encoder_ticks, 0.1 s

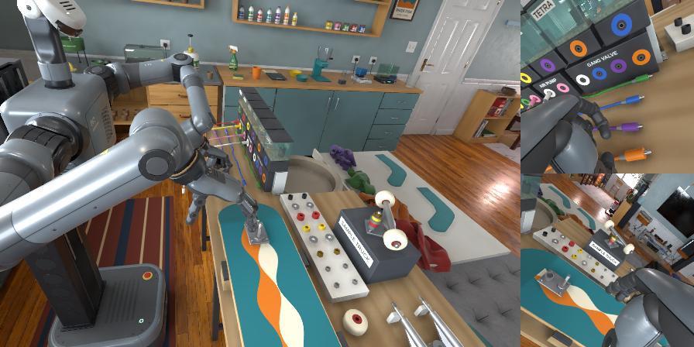R joints -22 85 49 106 -91 82 -173, 444 -421 1175, 0 0 -100, 100 0 0, 96, tips 17 -13 122, 29 106 123, 6 107 125, -18 107 121. L joints 92 46 -88 112 -121 88 -59, 486 25 964, 5 -7 -100, -86 -51 0, 7, tips 17 -30 108, 25 -63 109, 6 -44 75, -13 -40 67. Torso joints 664. Base. Camera 392 -826 1570, 24 79 -56, 97 -21 12
1802,3012,2610,3260,1016,2982,85,96,17,-13,122,29,106,123,6,107,125,-18,107,121,3091,2570,1051,3319,671,3053,1373,7,17,-30,108,25,-63,109,6,-44,75,-13,-40,67,664,0,0,2048

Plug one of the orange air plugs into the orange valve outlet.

1802,3012,2610,3260,1016,2983,85,96,17,-13,122,29,106,124,6,107,125,-18,107,121,3075,2543,1040,3302,655,3048,1392,7,17,-30,108,25,-63,109,6,-44,74,-13,-41,67,664,0,0,2048
